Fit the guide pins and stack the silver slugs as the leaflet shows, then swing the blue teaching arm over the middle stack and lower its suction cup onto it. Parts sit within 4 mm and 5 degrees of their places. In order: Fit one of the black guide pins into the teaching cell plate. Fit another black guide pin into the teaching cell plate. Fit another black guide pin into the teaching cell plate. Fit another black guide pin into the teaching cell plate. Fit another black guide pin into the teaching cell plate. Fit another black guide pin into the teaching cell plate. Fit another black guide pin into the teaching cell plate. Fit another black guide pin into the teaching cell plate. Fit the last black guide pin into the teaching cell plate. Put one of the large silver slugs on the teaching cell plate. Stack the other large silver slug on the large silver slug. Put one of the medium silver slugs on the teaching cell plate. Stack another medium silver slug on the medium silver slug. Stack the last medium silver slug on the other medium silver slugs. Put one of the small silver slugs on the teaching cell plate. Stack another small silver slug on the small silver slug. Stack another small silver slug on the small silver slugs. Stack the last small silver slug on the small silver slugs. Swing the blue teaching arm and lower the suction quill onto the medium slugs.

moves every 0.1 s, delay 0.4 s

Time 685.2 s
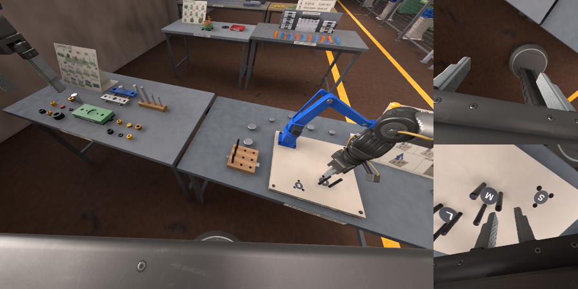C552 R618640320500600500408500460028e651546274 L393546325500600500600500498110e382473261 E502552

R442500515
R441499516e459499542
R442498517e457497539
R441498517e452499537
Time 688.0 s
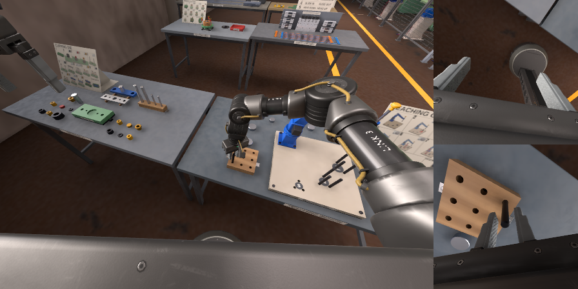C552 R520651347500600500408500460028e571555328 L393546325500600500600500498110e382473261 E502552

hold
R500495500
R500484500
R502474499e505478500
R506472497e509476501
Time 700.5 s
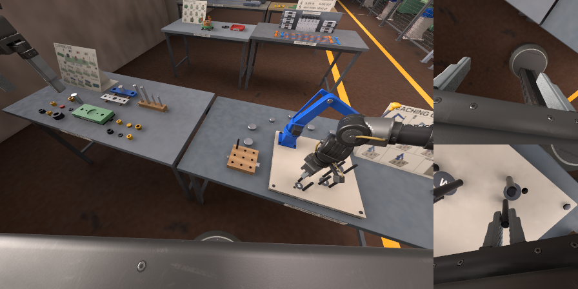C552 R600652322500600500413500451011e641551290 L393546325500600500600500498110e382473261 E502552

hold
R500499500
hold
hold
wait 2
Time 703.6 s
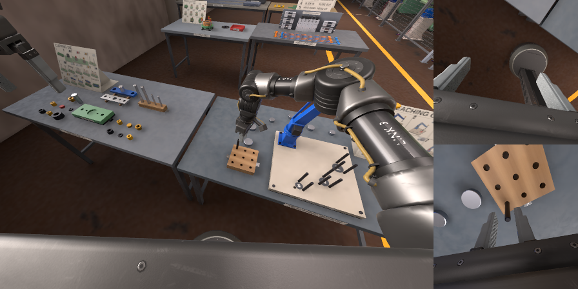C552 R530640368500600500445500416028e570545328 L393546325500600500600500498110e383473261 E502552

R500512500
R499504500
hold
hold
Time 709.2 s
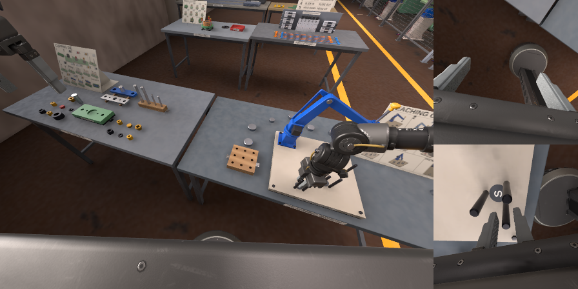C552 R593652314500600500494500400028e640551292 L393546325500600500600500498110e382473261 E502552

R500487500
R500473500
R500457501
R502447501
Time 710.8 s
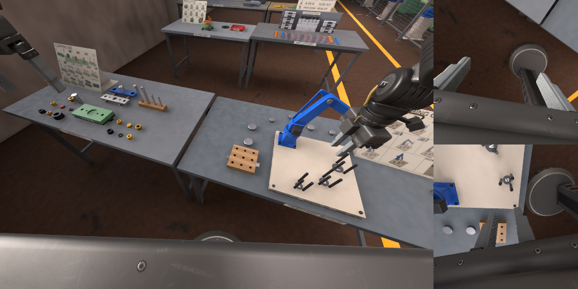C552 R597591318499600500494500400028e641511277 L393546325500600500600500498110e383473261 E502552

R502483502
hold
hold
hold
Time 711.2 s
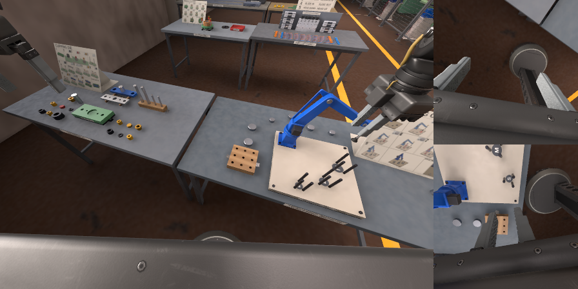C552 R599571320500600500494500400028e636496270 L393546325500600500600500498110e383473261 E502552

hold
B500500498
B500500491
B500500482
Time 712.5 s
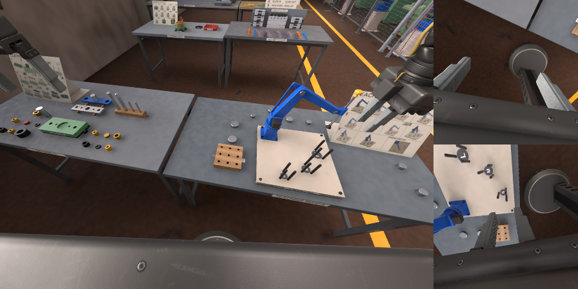C552 R600568320500600500494500400028e634494269 L393546325500600500600500498110e383473261 E502552

R501499499 B500500421
B500500421
L500500500 B500500421
B500500423
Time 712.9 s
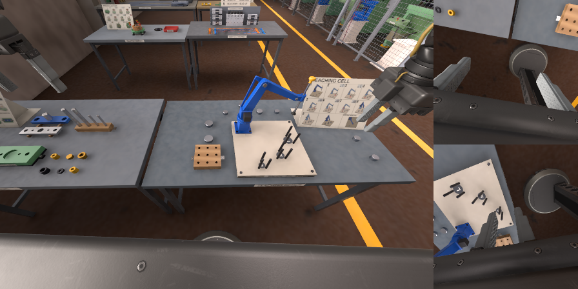C552 R600568320500600500494500400028e635494269 L394546325500600500600500498110e383473261 E502552

B500500426
B500500430
B500500436
B500500442
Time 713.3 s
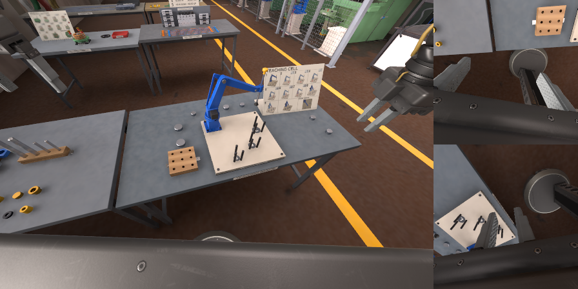C552 R600568320500600500494500400028e635494269 L394546325500600500600500498110e383473261 E502552

B500500449
B500500457
R498500500 L498500499 B500500466
B500500475
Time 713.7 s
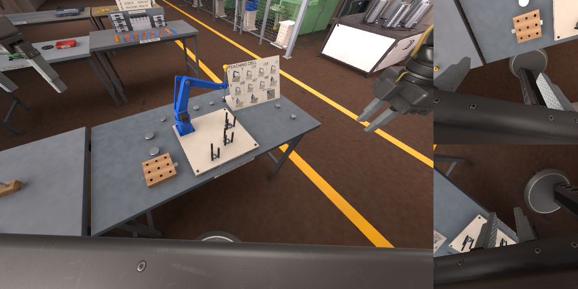C552 R600568320500600500494500400028e634494269 L394546325500600500600500498110e383473261 E502552

B500500485
R498499501 L498501499 B500500494
B506500500
B518500503
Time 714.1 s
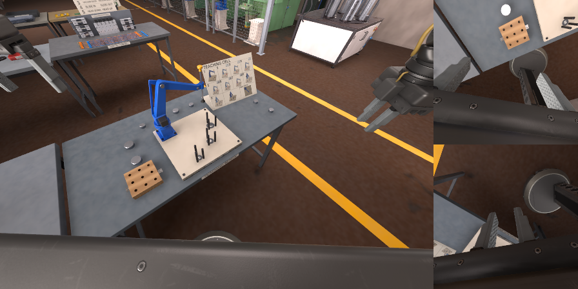C552 R600568320500600500494500400028e634494269 L394546325500600500600500498110e383473261 E502552

B531500505
B542500506
B551500507
B558500508
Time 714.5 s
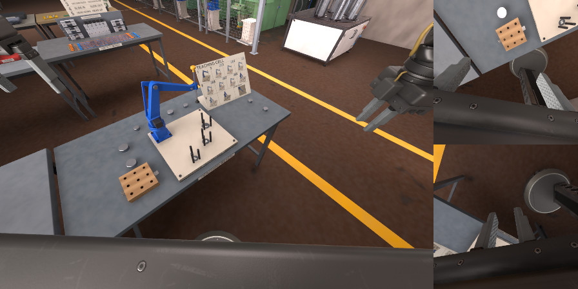C552 R599568321500600501494501400028e634494270 L393546325500600500600500498110e382473262 E502552

B562501509
B562501509
B560500507
B556500506
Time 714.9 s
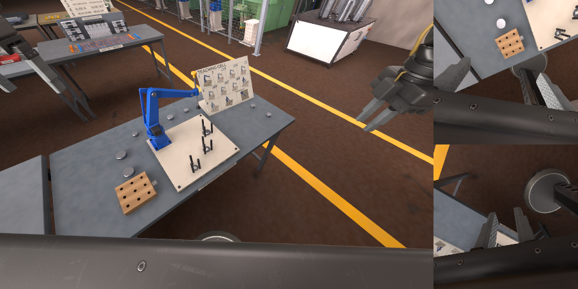C552 R599568320500600500494500400028e634494270 L393546325500600500600500498110e382473261 E502552

L501499499 B549500507
B539500506
B528500504
B515500502
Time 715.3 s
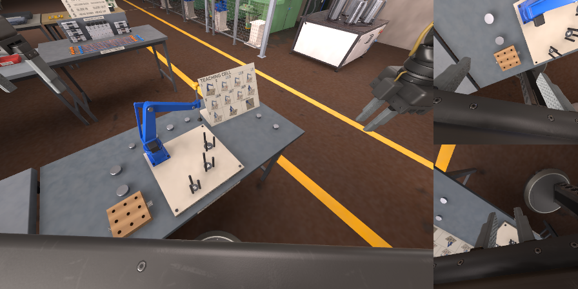C552 R599568320500600500494500400028e634494269 L393546325500600500600500498110e383473261 E502552

hold
hold
hold
hold
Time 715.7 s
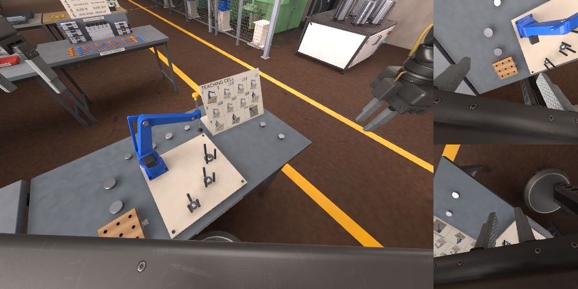C552 R599568320500600500494500400028e634494268 L393546325500600499600500498110e383473259 E502552

hold
R500501502
hold
hold
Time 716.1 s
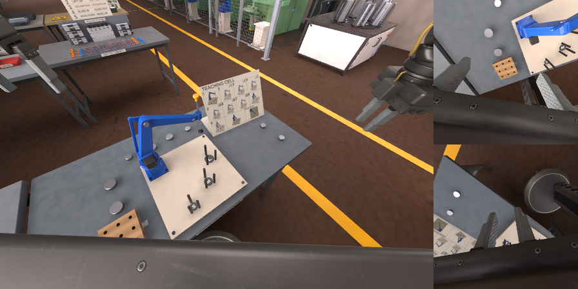C552 R599568320500600500494500400028e634494270 L393546325500600500600500498110e383473262 E502552

hold
L499500500
L495500500501500500500
L488499498502501499500
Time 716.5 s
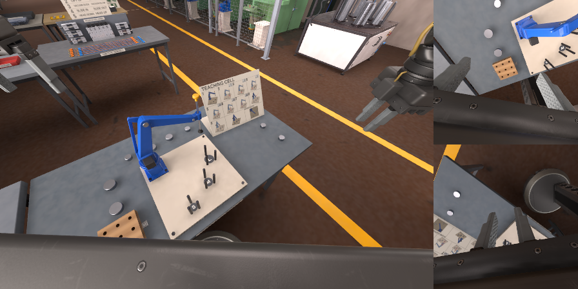C552 R599568320500600500494500400028e634494269 L393546325500600500600500498110e383473261 E502552

L482499495503501499500
L476499492504501499500
L471500490504502499500e485506479
L466501488505502498500e484507475
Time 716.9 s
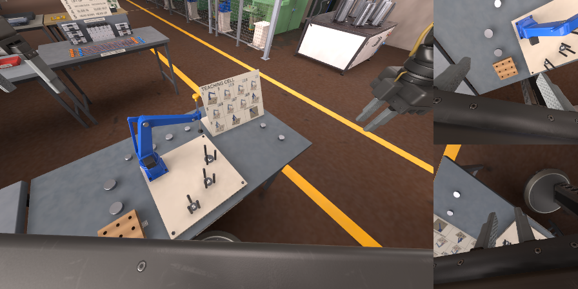C552 R599568320500600500494500400028e634494269 L392546325500600500600500498110e382473261 E502552

L462504487506503498500
L459508484506504498500
L458513481506505497500
L457518479506505497500e475524469
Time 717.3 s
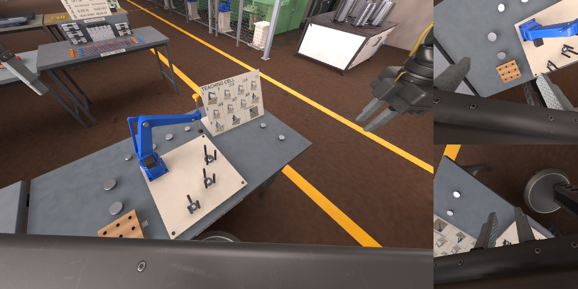C552 R599568320500600500494500400028e634494270 L384546322502600505600498496110e377476254 E502552

L458525478506507497500e475527468
L462531479506509497500
L466538480507510496500
L471546482506512496500
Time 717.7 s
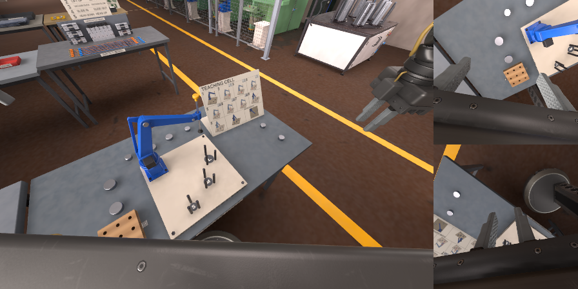C552 R599568320500600500494500400028e634494269 L368548316506599514599495490110e367482242 E502552

L478552485506514496500e474548482
L485558489505517497500e476551488
L495561494505519497500e478554495
L504563499505521497500e481554502
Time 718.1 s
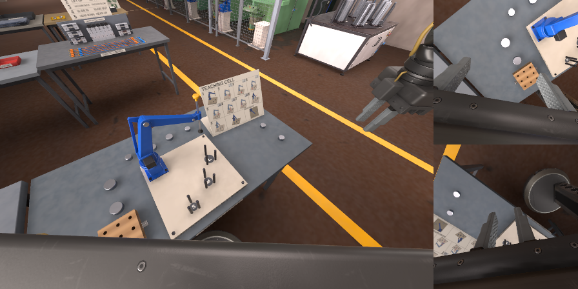C552 R599568320500600500494500400028e634494269 L352561307514597522597491478110e356496230 E502552

L512562504505523498500e484553508
L519561509505526499500e487550515
L525558514506528500500e491546524
L530553518506530500500e494541531
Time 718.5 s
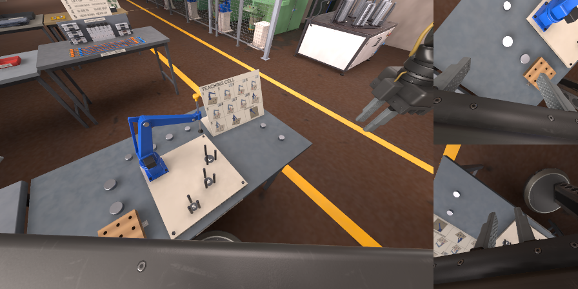C552 R600568320500600500494500400028e635494270 L346584302525594525589488456110e347516225 E502552

L533547520506532502500e496536536
L534541521506533504500e500529539
L533534523507533505500e503524540
Re500500500 L531528522507533506500e505516541
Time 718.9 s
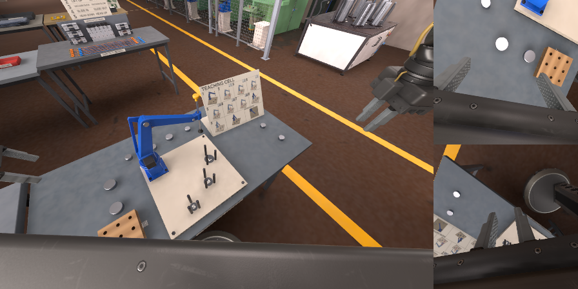C552 R599568320500600500494500400028e634494270 L352608305536591521567491426110e341537231 E502552

L527522522507533507500e506508541
L523516524508535509500e508502544
L518512522507534510500e510497541
L512507519505530511500e511494536
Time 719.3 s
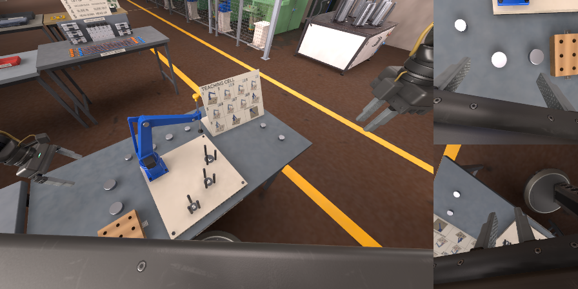C552 R599568320500600500494500400028e634494269 L366626314540591512527500404110e341549246 E502552

L508502519505528511500e511487534
L503499518505527511500e512486530
L499496516504525511500e513484527
L496494514503521511500e512485523
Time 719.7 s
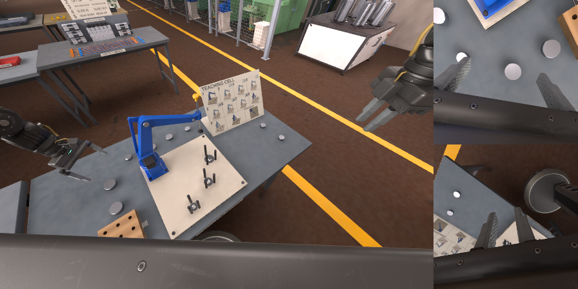C552 R599568320500600500494500400028e634494269 L375633323533594503480510402110e344551262 E502552

L494492514503519510500e510482518
L493492512502516509500e508484514
L493492510501513508500e508486513
L494493507501511507500e506488509
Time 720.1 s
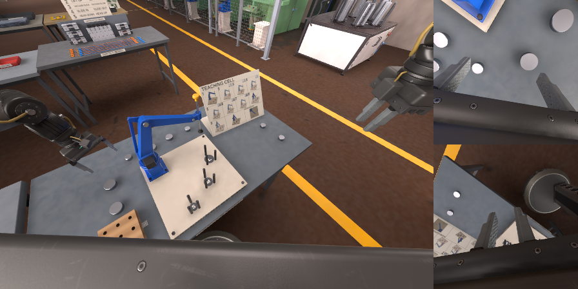C552 R599568320500600500494500400028e634494269 L376633330518598499444510418110e348546275 E502552

L495494506501508505500e505491507
L496495504501505503500e504493505
L498497502500503502500
hold
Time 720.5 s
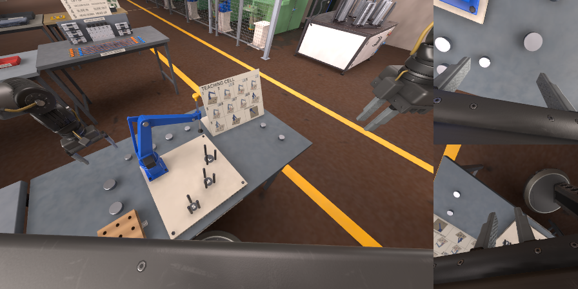C552 R599568320500600500494500400028e634494269 L374630335506600499425504434110e352539282 E502552

hold
hold
L499504497500504500470
L499509494500509500500
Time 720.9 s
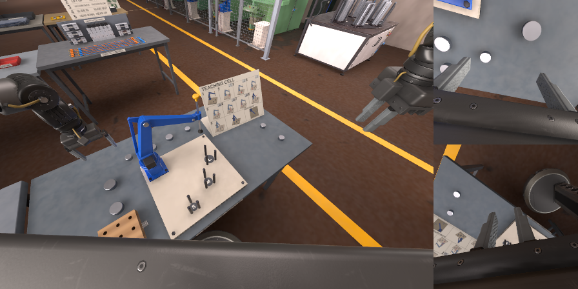C552 R599568320500600500494500400028e634494269 L372628337500600500420500441110e354536284 E502552

L498513490500514500500
L498516488500517500500
L498518488500520500500
L498519487500521500500e493513490
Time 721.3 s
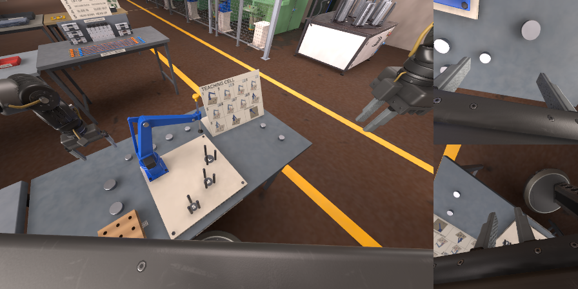C552 R599568320500600500494500400028e634494269 L372629336500600500417500444110e354537284 E502552

L498518487500521500500
L498518486500520500500
L498518487500520500500e494513491
L497518486500520499500
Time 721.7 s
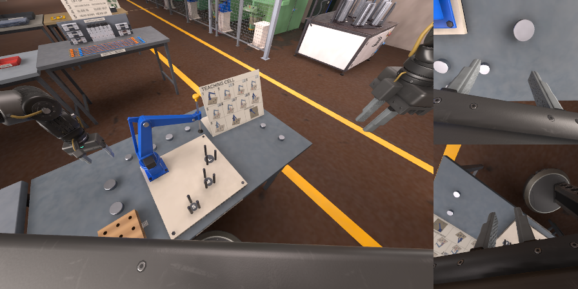C552 R599568320500600500494500400028e634494270 L371636332500600500406499466080e352539282 E502552

L497518487500520499500
L498518487501520500500
L498518487501520500500e496513491
L498518487500520500500
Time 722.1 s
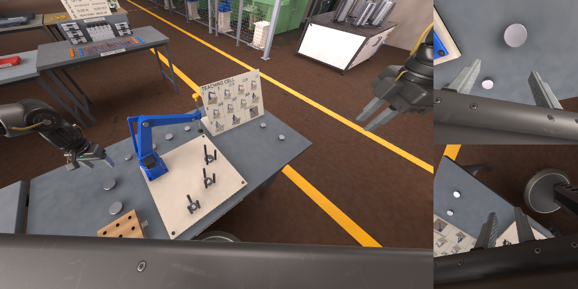C552 R599568320500600500494500400028e634494269 L370643327500600500400500494080e350544278 E502552

L497518487500520500500
L498516488500519500500
L498513490500515500500
L499510493500511500500
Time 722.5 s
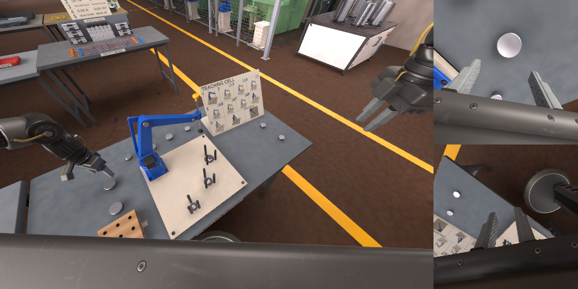C552 R599568320500600500494500400028e634494269 L369651321500600500403500523080e348549274 E502552

L499505496500506500500
hold
hold
hold
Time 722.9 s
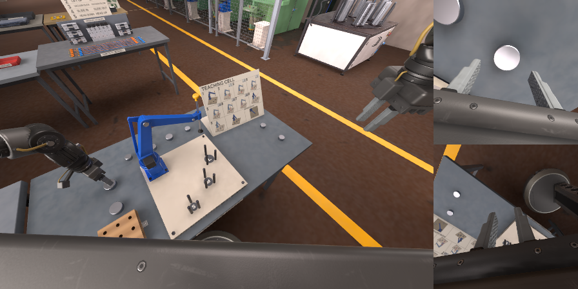C552 R599568320500600500494500400028e634494269 L369657317500600500411500546080e347552272 E502552

L500508501
L499516501
L498524501
L499525501
L500522501e503512504
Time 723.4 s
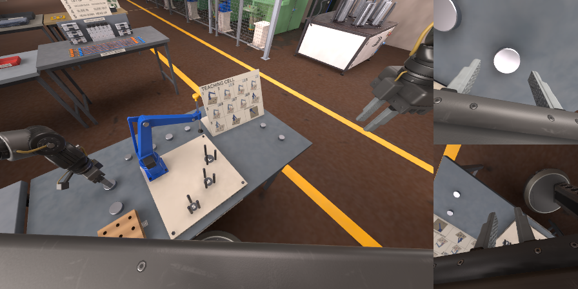C552 R599568320500600500494500400028e634494269 L369658316500600500413500549080e347552272 E502552

L500516500
L500508500
L500502500
hold
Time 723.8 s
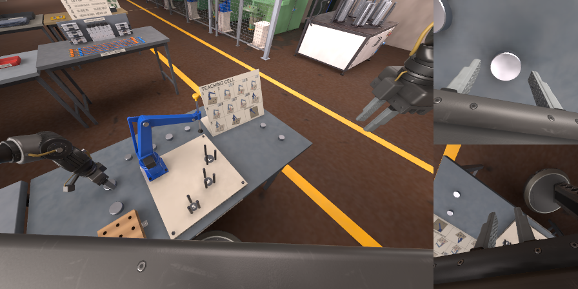C552 R599568320500600500494500400028e634494269 L368666317500600499413500549080e349556275 E502552

L500500499500500500460
L500500500500500500460
L500501500500500500460
L500500500500500500460
L500500500500500500460
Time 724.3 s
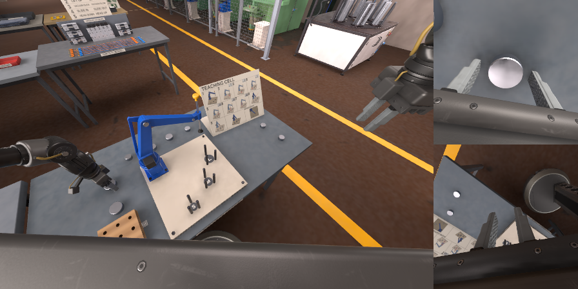C552 R599568320500600500494500400028e634494269 L368670317500600500413500549080e349558276 E502552

L500500500500500500490
L500500500500500500490
L500500500500500500490
hold
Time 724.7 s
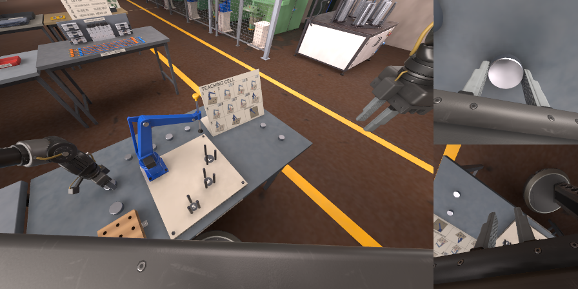C552 R599568320500600500494500400028e634494269 L368670317500600500413500549053e350559276 E502552

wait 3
L500489500
L502479500500501500500
L510476497500504500500
L520479493500509500500
L533481489500514500500
L543482486500518500500
L549483484500520500500
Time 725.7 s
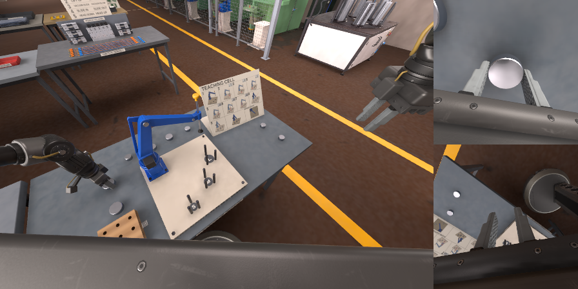C552 R599568320500600500494500400028e634494269 L368666317500600500413500549053e349557274 E502552

L550484483500520500500
L551485482499520499500e513496525
L551485482499521499500e518496531
L551485483499521500500e521497537
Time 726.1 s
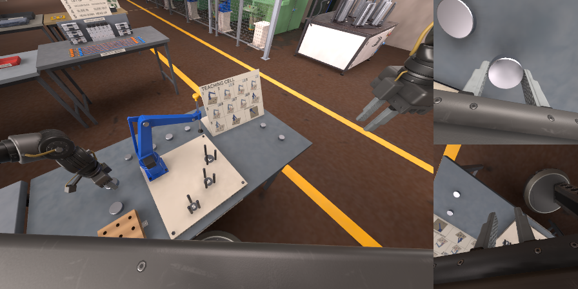C552 R599568320500600500494500400028e634494269 L380659313500600500423499563053e348554274 E502552

L551486484500520500500e527499541
L550486487500520500500e535497546
L549487491499520500500e541497548
L548488496499520500500e545497547
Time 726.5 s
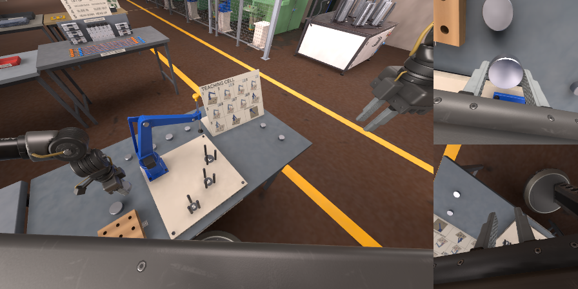C552 R599568320500600500494500400028e634494270 L401652306500600500444500583053e353553283 E502552

L547488502500521500500e550494544
L544490508500521500500e548492538
L543491514500520500500e546492532
L541492520500520499500e542489526
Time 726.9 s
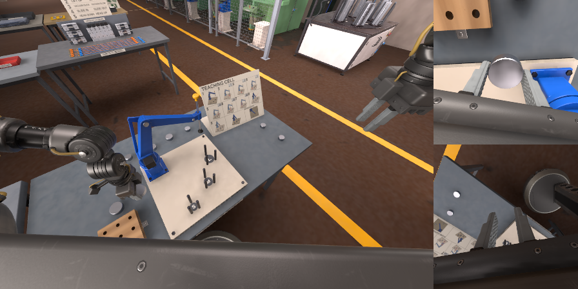C552 R599568320500600500494500400028e634494269 L421647301500600500470500595053e366552301 E502552

L540492526500520499500e542481521
L538494531500520500500e539483517
Re500500500 L537495534500520500500e535488514
L536495536500521500500e533493511
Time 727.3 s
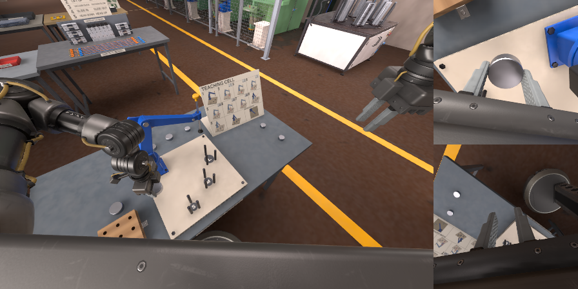C552 R599568320500600500494500400028e634494269 L439643304499600500498500600053e386550318 E502552

L537494539500521499500e532492510
L536498539500520499500
L536496541501520499500
L536498540501521500500
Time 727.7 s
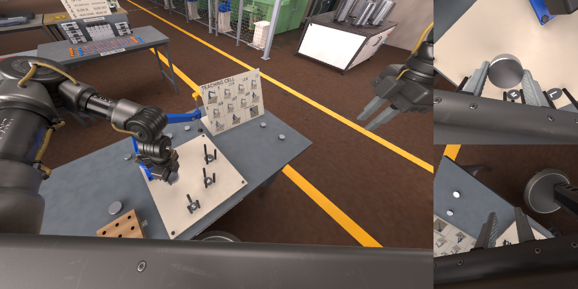C552 R599567320500600500494500400028e634494269 L454640316499600500527500596053e402543325 E502553

L537497540501521500500
L537498538501520500500
L535498536501519500500
L528498528500515500500
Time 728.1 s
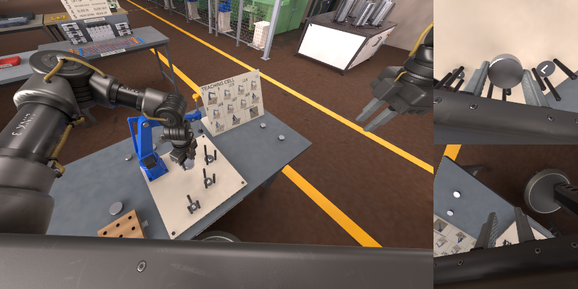C552 R599568320500600500494500400028e634494269 L469639332500600499553500585053e415542329 E502552

L519499520500511500500
L510499511
L503499504501502499500
hold
